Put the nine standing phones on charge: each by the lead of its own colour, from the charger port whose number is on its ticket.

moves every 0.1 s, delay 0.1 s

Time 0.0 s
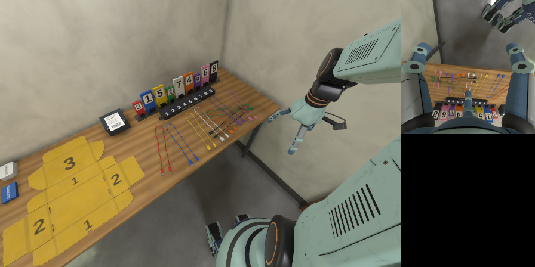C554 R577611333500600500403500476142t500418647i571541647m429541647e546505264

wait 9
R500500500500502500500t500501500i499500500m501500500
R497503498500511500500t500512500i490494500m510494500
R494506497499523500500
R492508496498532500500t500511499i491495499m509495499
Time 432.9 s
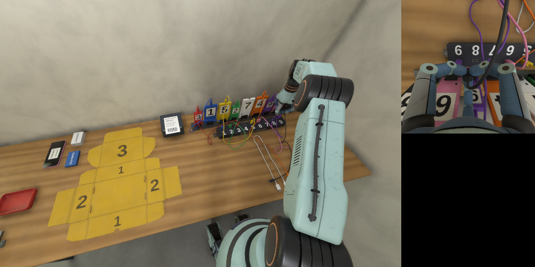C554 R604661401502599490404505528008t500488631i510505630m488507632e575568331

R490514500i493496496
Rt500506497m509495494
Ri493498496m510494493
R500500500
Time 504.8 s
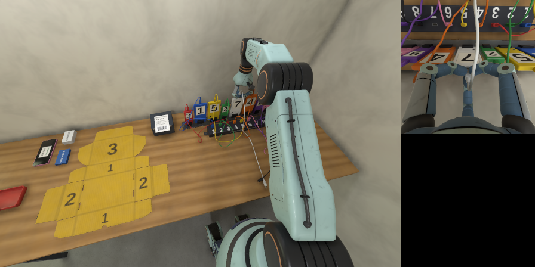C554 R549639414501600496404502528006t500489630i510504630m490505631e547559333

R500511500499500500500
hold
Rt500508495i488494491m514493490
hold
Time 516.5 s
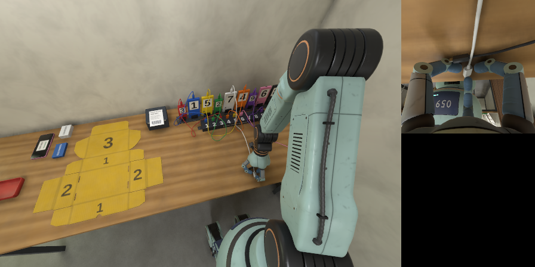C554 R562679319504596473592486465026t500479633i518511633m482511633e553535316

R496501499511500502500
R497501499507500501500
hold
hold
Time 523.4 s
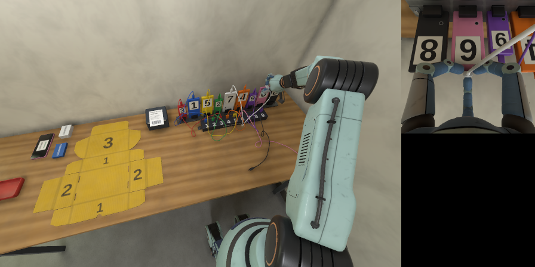C554 R593641436482570569408464513018t500484631i514508631m483509631e574554325

R500500501t500502499i498498499m504498498
R500499501i497498499m505498498
Rt500503499i496498498
R500498501m505497498
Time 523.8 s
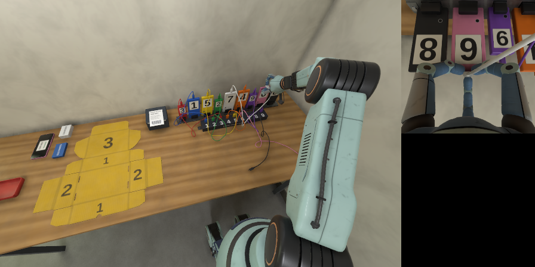C554 R593641436482570570408464513014t500485631i513507630m485508631e574554325

hold
Rt500503499i496498498m505498497
Rt500502499i497498499m503499498
Rt500502500m504498498
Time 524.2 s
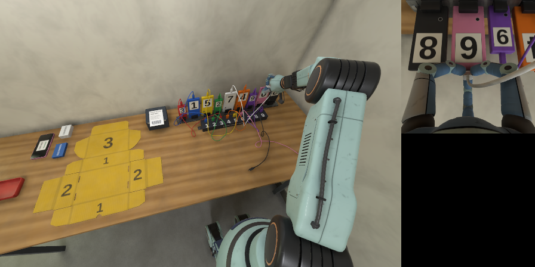C554 R593641437482570570408464513011t500487630i511506629m487507631e574553325

Rt500502500
R500499500t500503499i496498498m506497497
R500494499t500504498i494497497m507496495
R501487496
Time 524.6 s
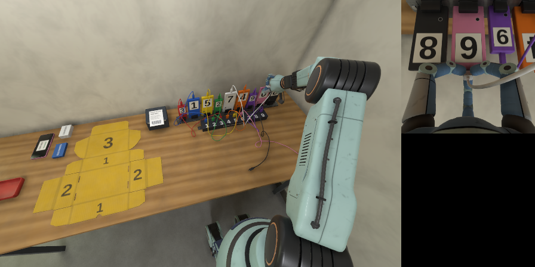C554 R593640436482570570408464513010t500487631i511506630m487507631e574553324

R504482483t500505498i493496497m508496495
R505481469498499501500i494497497
R496488464491495505500
R484499465482491508500t500505497i493496496m510495493
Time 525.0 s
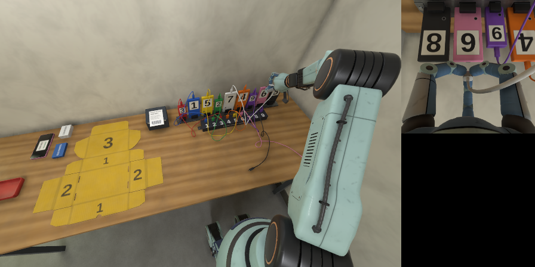C554 R593633426478572566408461512009t500488631i510506630m487507631e574543319

R475509473474490506500t500506497i492495495m511494492
R470514480468491501500t500507496i491495494m512493491
R468517483466494493500
R467518484465497485500t500506496m512494491
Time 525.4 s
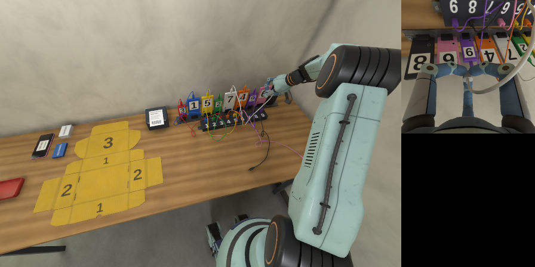C554 R582637415470589533408463516008t500489630i510505630m488507631e570548323

R467523485467502478500
R470530487473505475500
R479537494484503482500t500508496i490495494m512493492
R489540501494501492500
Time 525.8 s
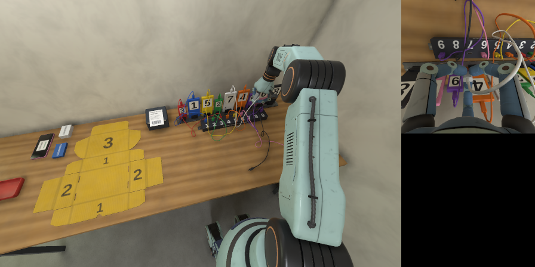C554 R570651408501600491404503527007t500489630i509505630m488507631e558562332

R496536506t500504498i493497497m509495495
R497528508t500504498i493498497
R498516505t500505497m510495494
R500506502m511495494
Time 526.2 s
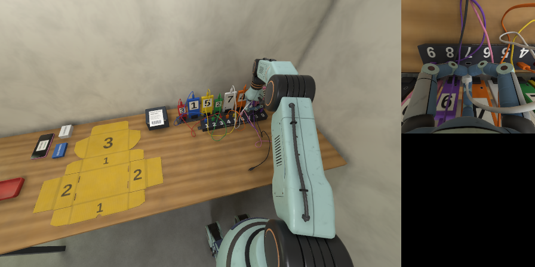C554 R568662411502599490404505527006t500490631i509503630m487507632e557572336

hold
hold
R500500500
hold
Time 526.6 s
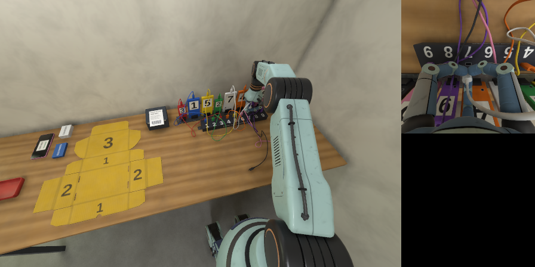C554 R568663411502599490404505527006t500491631i509503630m487507632e557572336

hold
R500507498500508501500t500506497i492498495m511494493
R499513497501516502500
R499514497501516502500
R499511498500511501500
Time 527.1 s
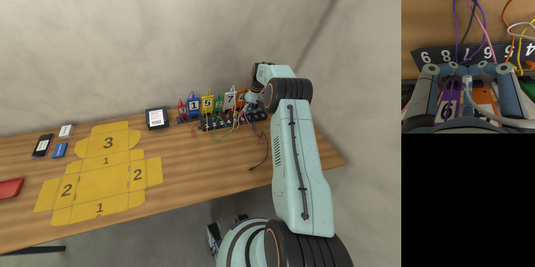C554 R568667410499600491410503543006t500491632i509503630m487507632e558572336

R499508500500505501500
R499507502500500501500t500506496i491497494m513493492
R500507501500497500500t500507495i489496493m514492491
R500508500501495500500t500508494i488495492m515491489
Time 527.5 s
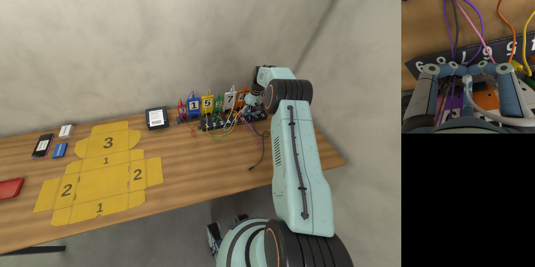C554 R568670410497600491411502546006t500491632i509502630m487507632e558574337

R500510500503496500500t500509494m516491489
R501511501505499500500i488496492
R501510500
hold
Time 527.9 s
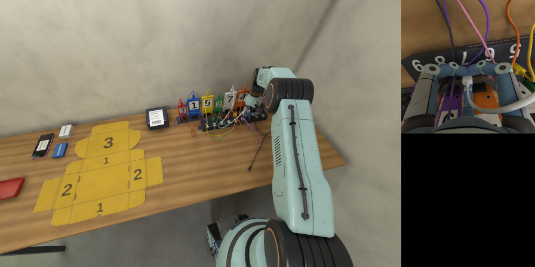C554 R568671411498600496410499543003t500492630i508501629m488507631e558571336

hold
R500507500499502500500t500510494i485495489m518489488
R500505500499504500500t500510493i484495488m519489486
R500503500499505500500
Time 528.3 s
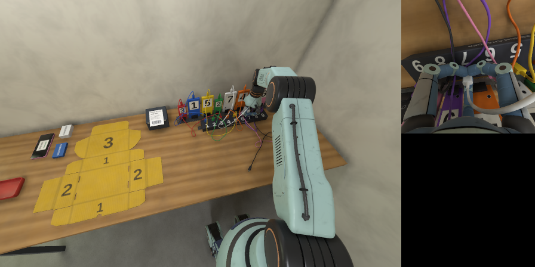C554 R568671411498600496411500545003t500493630i508501629m488508631e558571336

R500502500500505501500i484494488m519488486
R500504500500503501500
R500507500
R500509500
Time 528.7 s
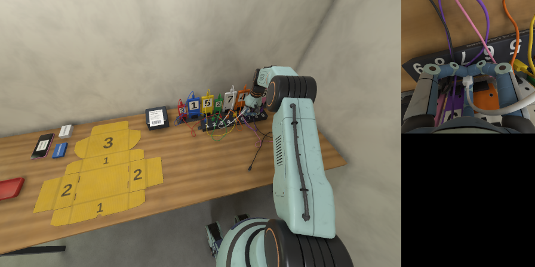C554 R568671411497600497413499550003t500493630i508501629m489508631e558571336

R500511500
R500511500
hold
hold
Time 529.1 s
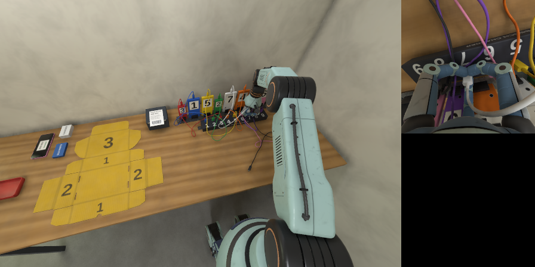C554 R568671411497600497413499550003t500493629i508501629m489508630e558571336

hold
R500504500
R500501500i485494489m518488487
R500500500t500505496i490498493m513491491
Rt500495501i501504500m503497498
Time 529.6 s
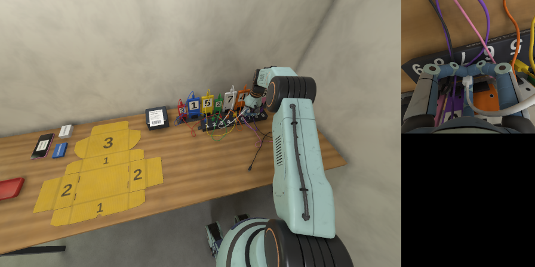C554 R568671410497600497414499550003t500492630i508501630m488508631e558571336

Rt500488503i509508502m495502501
Rt500487503i510509503m494503501
Rt500489503i510510503m493503502
Rt500492501i507507502m496502501
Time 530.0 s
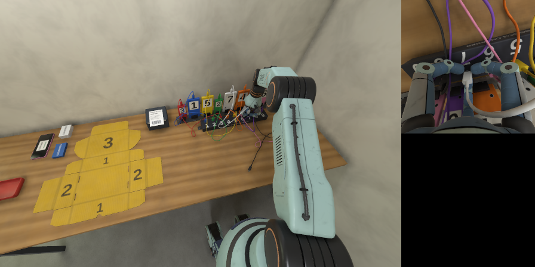C554 R568671410497600496413499550024t500480633i518510633m482510632e558571336

Ri505506501
Rm501500500
Ri502502500m501500500
Rt500499501i501500500
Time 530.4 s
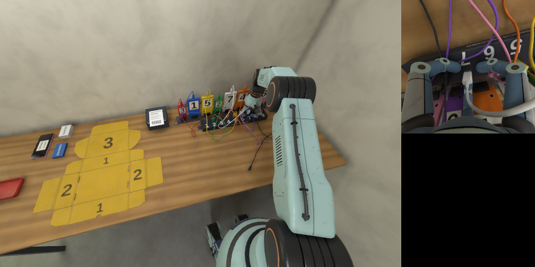C554 R568671410497600496413499550028t500477633i520512633m482511633e558571336

Rt500500501i500499500
R500500500t500501501i499499500
Rt500502501i498499500
Ri498499500
Ri498499500
Rt500501501i499499500
R500500500i499499500
R500496500501494499500t500501500
R500492501502487498500i499499500
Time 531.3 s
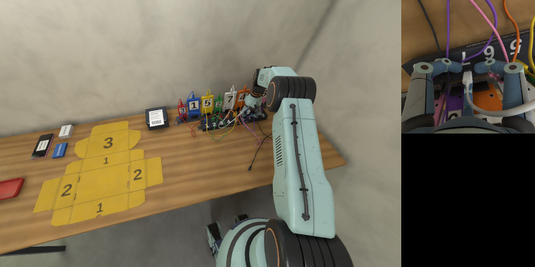C554 R568670410497600497412499547025t500480634i518510633m482511633e558570335

R500490502503484498500
R501491501503486499500t500505499i496497500m504497500
R501494501502491499500i496498500
Rt500505500i496498500m504497500
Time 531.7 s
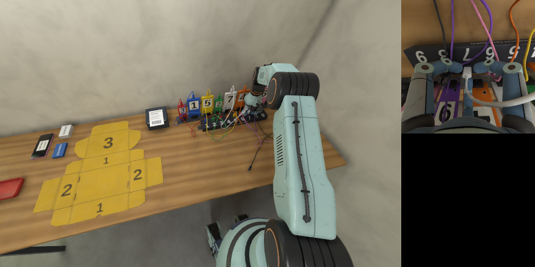C554 R568667411500600500405500530020t500482633i516509633m484509633e557566334

R500501500500499500500t500504500i495498500m505497500
Rt500504500i496498500
R500501500t500504500i496497500m505498500
R500501500t500500499i499499499m501499499
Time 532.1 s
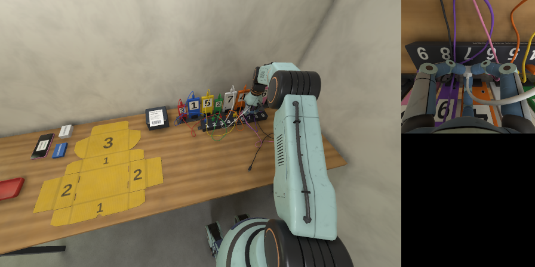C554 R568667411500600500404500528010t500487633i511507633m489507633e557566334

R500502500t500508494i489493491m512493491
R500503500t500516488i479488481m521488481
Rt500521483i474485473m526485472
R500503500m526485473
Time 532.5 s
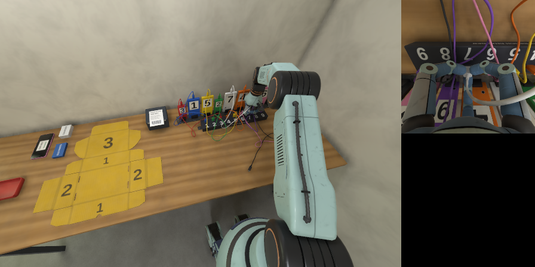C554 R568667411500600500404500528008t500488632i510506632m489506632e557566334

R500504500
R500507500
R500510501
R500514500
